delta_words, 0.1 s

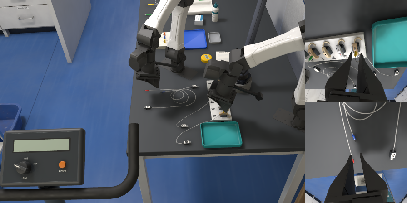R -61 982 1056, -12 99 0, 3 0 -100, 18. L 217 977 882, -22 97 10, -40 0 -92, 17. Camera 1034, -6 72 69, 100 8 0

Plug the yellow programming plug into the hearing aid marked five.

R right 0 L left 4 down 7 away 2 close 1
